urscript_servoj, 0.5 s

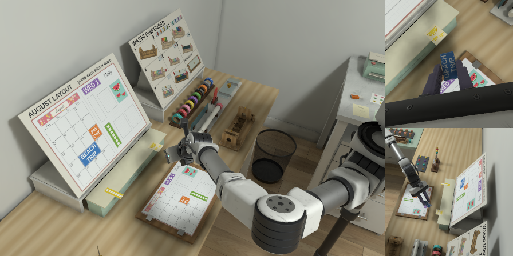R joints -49 101 104 115 101 36 -21, 768 -162 97, 40 -49 -77, -79 -61 -1, 28. Torso joints 613. Camera 645 632 908, 6 -76 -65, -99 -14 7
servoj([-0.8544, 1.7550, 1.8074, 2.0138, 1.7564, 0.6222, -0.3713])
rq_move(190)
set_torso([0.613])

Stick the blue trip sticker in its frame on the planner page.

servoj([-1.0471, 1.6133, 1.7317, 1.9324, 1.2443, 0.8016, 0.5807])
rq_move(199)
